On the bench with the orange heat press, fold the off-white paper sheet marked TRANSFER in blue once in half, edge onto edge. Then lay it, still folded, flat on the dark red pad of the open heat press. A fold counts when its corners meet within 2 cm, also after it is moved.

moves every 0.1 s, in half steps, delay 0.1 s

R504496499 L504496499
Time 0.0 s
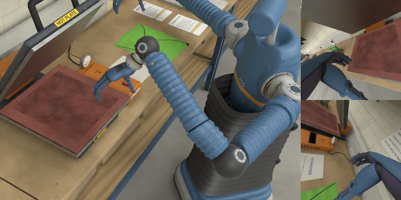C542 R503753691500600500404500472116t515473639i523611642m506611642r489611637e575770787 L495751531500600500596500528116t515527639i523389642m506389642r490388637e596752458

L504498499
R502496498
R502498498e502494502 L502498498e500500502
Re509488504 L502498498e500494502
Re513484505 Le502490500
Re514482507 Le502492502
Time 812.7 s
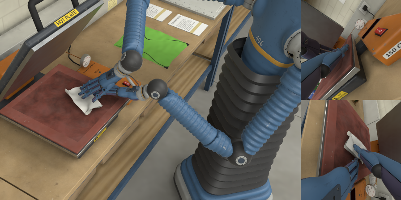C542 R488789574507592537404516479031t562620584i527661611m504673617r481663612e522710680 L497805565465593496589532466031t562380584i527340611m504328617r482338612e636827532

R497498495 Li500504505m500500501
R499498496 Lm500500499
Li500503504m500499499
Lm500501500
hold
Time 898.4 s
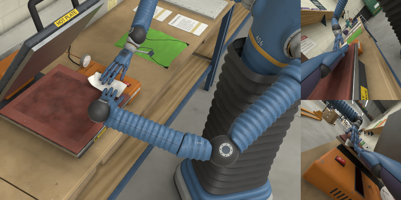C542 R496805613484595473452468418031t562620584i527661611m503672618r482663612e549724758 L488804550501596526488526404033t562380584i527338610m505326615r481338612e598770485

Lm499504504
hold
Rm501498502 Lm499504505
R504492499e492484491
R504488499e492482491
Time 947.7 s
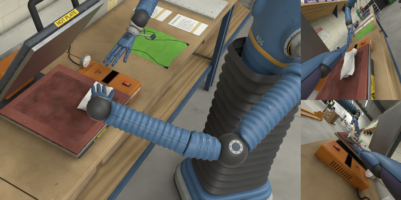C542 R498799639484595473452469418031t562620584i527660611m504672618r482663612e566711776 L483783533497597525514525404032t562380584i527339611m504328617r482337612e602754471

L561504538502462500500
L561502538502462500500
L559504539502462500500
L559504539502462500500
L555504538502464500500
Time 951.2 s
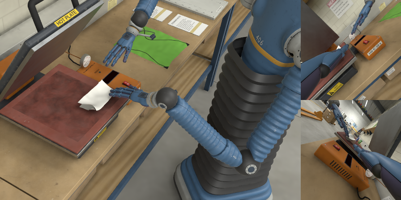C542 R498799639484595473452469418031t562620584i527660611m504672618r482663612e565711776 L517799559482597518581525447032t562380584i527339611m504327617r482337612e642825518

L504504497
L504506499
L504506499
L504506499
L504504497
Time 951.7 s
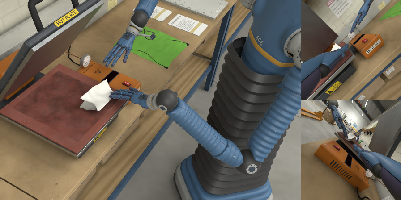C542 R498799639484595473452469418031t562620584i527660611m504672618r482663612e565711776 L517802558482597518581525447032t562380584i527339611m504327617r482337612e643826519

hold
hold
Lm500501501
Lm500501502
hold
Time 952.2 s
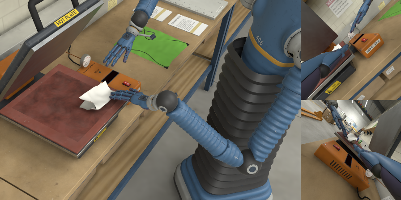C542 R498799639484595473452469418031t562620584i527660611m504672618r482663612e565711776 L517803558482597518581525447032t562380584i527339611m504327616r482337612e644826519

hold
L502494500m500502502
L502490500
L500488500
L500488500
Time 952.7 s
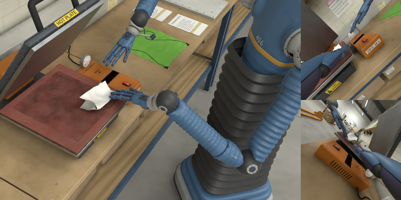C542 R498799639484595473452469418031t562620584i527660611m504672618r482663612e565711776 L517802558482597518581525447031t562380584i527339611m504328618r482337612e643826519

L500488500m500499499
L502486500
L502486500
L500486500
L500488500
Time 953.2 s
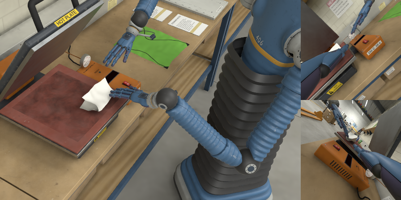C542 R498799639484595473452469418031t562620584i527660611m504672618r482663612e565711776 L517799559482597518581525447032t562380584i527339611m504328618r482337612e641825519

L500488500
L498486500
L498484500
L498484500
L498484502
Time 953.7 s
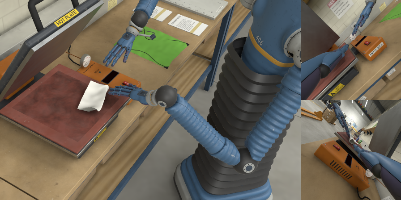C542 R498799639484595473452469418031t562620584i527660611m504672618r482663612e565711776 L516796559482597518581525447032t562380584i527339611m504328618r482337612e639824519

L498484502
L498480498
L501476494500502500500
L504472489500504502500
L505468485498506502500
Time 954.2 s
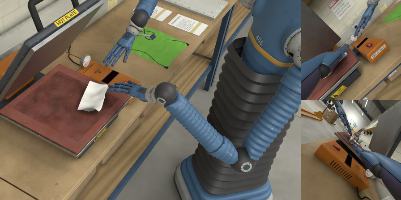C542 R498799639484595473452469418031t562620584i527660611m504672618r482663612e565711776 L515792559482597518581525446032t562380584i527339611m504328618r482337612e635822518

L499468478498512500500
L482474471498522500500
L464484463500530502500
L451486459500534502500
L446488458500536502500
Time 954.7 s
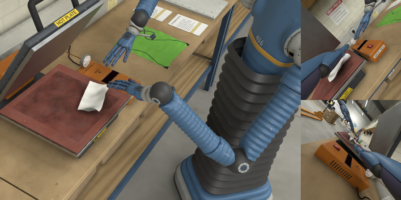C542 R498799639484595473452469418031t562620584i527660611m504672618r482663612e565711776 L510786552484597520569525432032t562380584i527339611m504328618r482337612e626814510

L447490460500538502500
L449490460500538502500
L447488460498538502500
L446488458498538502500
L446490458500538502500
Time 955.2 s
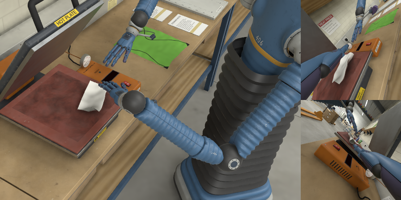C542 R498799639484595473452469418031t562620584i527660611m504672618r482663612e565711776 L496785543490597524543526414032t562380584i527339611m504328618r482337612e613802505

L447490460500538502500e426430499
L447490460498538502500e425422501
L447488462498538502500e429404484
L447488462498538502500e431384472
L446490458498536502500e430374476
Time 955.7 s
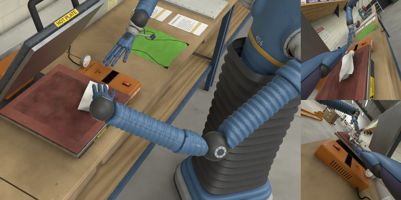C542 R498799639484595473452469418031t562620584i527660611m504672618r482663612e565711776 L480783532498597526506526404032t562380584i527339611m504328618r482337612e591775500

L446490458498536502500e424366498
L456490464498530502500e428384519
L477490480498516502500
hold
L504496499500500500500
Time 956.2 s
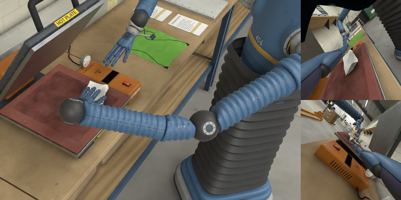C542 R498799639484595473452469418031t562620584i527660611m504672618r482663612e565711776 L469781524504597525482525405032t562380584i527339611m504328618r482337612e579754501

L504494499500500500500
hold
hold
R516502490 L500510518500506500500e487488515
R531506483 L498524537500512500500e480480523
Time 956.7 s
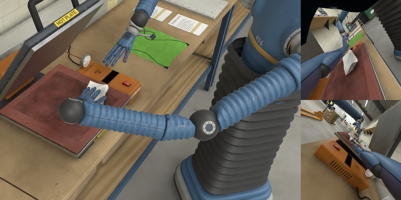C542 R498799639484595473452469418031t562620584i527660611m504672618r482663612e566712777 L469781524504597525481525405032t562380584i527339611m504328618r482337612e578754501

R537510482 L498528547500514500500e477478527
R535508482 L499526543500514500500e479478527
R537508482 L501526533500510500500e482482522
R533508483 L503526522500506500500e487486515
R522500487 L502522512e492486512
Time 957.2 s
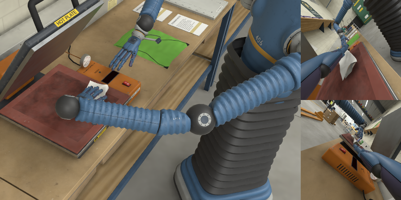C542 R507802635484595473452469418031t562620584i527660611m504672618r482663612e566718777 L468790535507597524471525408032t562380584i527339611m504328618r482337612e575750504

R511500494 L506522507e494494509
L506520507e496498509
L505522505e495500513
L505516503e495498513
L504510501
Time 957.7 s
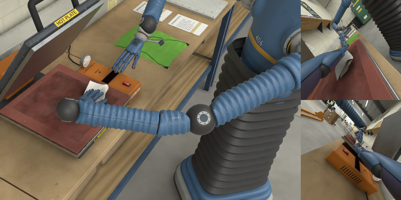C542 R509803633484595473452469418031t562620584i527660611m504672618r482663612e566719777 L469796537507597524470525408032t562380584i527339611m504328618r482337612e576751504

R502496500 L504508499
L504508499
L504508499
L504508499
L504508499
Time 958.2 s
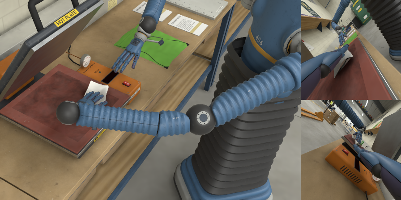C542 R509803634484595473452469418031t562620584i527660611m504672618r482663612e566719777 L469799537507597524470525408032t562380584i527339611m504328618r482337612e576752505

L504506499
L504506499
L504508499
L504508499
L504506501
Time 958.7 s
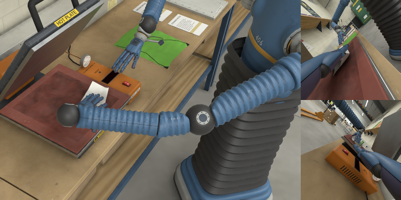C542 R509803634484595473452469418031t562620584i527660611m504672618r482663612e566719777 L469802537507597524470525408032t562380584i527339611m504327617r482337612e576752506

L506504509500504500500
L508502517500508500500
L509500523500510502500m500503503
L511498524498510500500
L511498524498510500500
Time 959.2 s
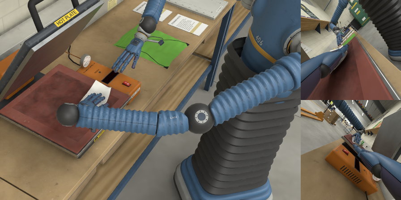C542 R509803634484595473452469418031t562620584i527660611m504672618r482663612e566719777 L470804541508596525465526410033t562380584i527339611m504326615r482337612e575753508

L509498525498510500500m500504504r500501501
L511498524498510500500e486488519
L512498526498510500500m500504505e487484515
L510498527498510500500m500504505e487484517
L510500527498510500500e486488521
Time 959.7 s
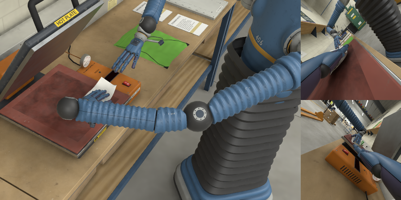C542 R509803634484595473452469418031t562620584i527660611m504672618r482663612e566719777 L472803548511596524457526414032t562380584i527339611m504327616r482337612e573751510

L509500525498512502500m500504505e485490524
L509498523498510502500e488488519
L509498514m501505506
hold
hold
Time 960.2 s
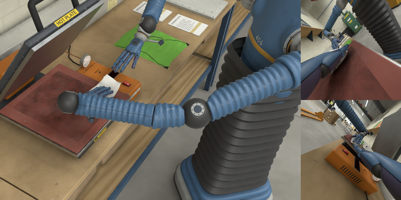C542 R509803634484595473452469418031t562620584i527660611m504672618r482663612e566719777 L473803554513596524451527417032t562380584i527339611m504327617r482337612e572750511

Lm501505506
R505498497
R513504485 L502500500m501506506
R524508470
R529512463
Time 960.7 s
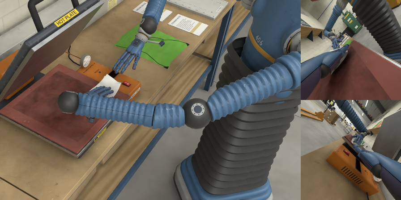C542 R511804631484595473452469418031t562620584i527660611m504672618r482663612e565721775 L473803554513596524451527417032t562380584i527339611m504327617r482338612e572750511

R529512463 L504502497
R527512464
R521512465 L504500497
R514514468 Lm501507507
R506512470e478516472
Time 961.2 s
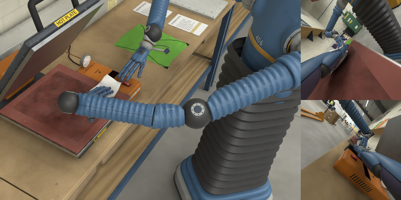C542 R517808622484595473452469418031t562620584i527660611m504672618r482663612e560729770 L473804554513596524451527417032t562380584i527339611m504327616r482338612e572750511

R498508472e476508472
R492502473 Lm500507507
R489500476 Lm500506507
R489494476 Lm500507508
R489494476
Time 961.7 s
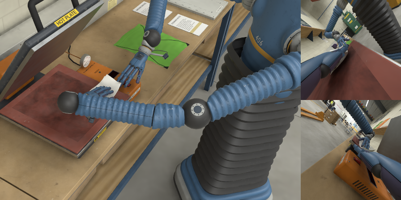C542 R514810615484595473452469418031t562620584i527660611m504672618r482663612e555730764 L473804554513596524451527417032t562380584i527339611m504327617r482338612e572750511

R492492479 Lm500507508
R498488488
R501484496 Lm500507508
R502484500
R504484501
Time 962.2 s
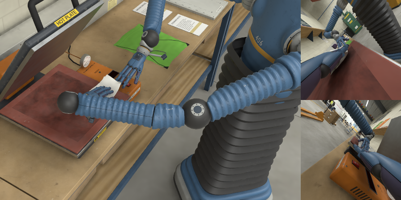C542 R512808612484595473452469418031t562620584i527660611m504672618r482663612e553730762 L473804554513596524451527417032t562380584i527339611m504327617r482338613e572750511

R504482499 Lm500507508
R502482498
R499482496
R499484496
R501484494
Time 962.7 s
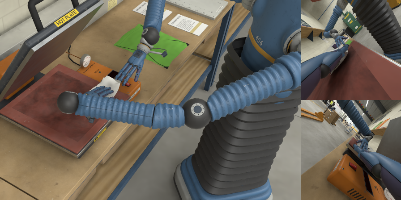C542 R512804612484595473452469418031t562620584i527660611m504672618r482663612e553727762 L473803554513596524451528417032t562380584i527339611m504327618r482338613e572750511

R500484492 Lm500508507
R498484492
R496486493
R496486491
R498488488
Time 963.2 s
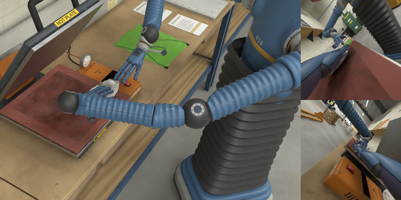C542 R511801611484595473452469418031t562620584i527660611m504672618r482663612e552726761 L473803554513596524451527417031t562380584i527339611m504328617r482338613e572750511

R498490488 Lm500507508
R496490489m500501499
R496490489 Lm500507508
R498490488 Lm500507508
R500494492
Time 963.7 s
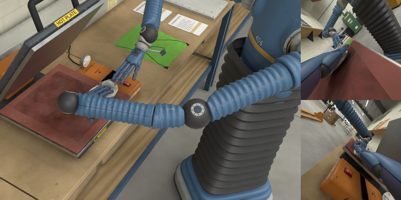C542 R510799608484595473452469418031t562620584i527660611m504672617r482663612e550725758 L473803554513596524451528417032t562380584i527339611m504328617r482338613e572750511

R501496496
hold
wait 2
R501496494
R498494490
R498494488m501500499
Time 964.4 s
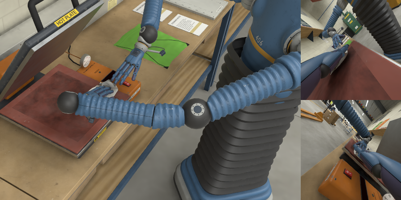C542 R509799607484595473452469418031t562620584i527660611m504672618r482663612e549725758 L473803554513596524451528417032t562380584i527339611m504328618r482338613e572750511

R496496491
R496498491
R498498492
Rm500501499
R504496499m500502499
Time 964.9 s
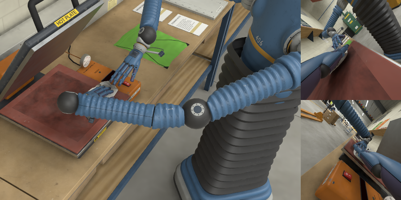C542 R508799605484595473452469418030t562620584i527660611m505671618r482663612e548725756 L473803554513596525451528417032t562380584i527339611m504328618r482338613e572750511

R507496505
R508498509
R509498512m500501499
R511500512m499500500 Lm500507507
R511500512m499499501
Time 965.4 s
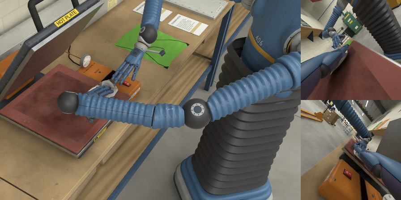C542 R509799607484595473452469418032t562620584i527660611m504674616r482663612e550725758 L473803554513596524451528417032t562380584i527339611m504328618r482338613e572750511

R511502512
R510504510m500499501
R510506510
R508508509
R508508509
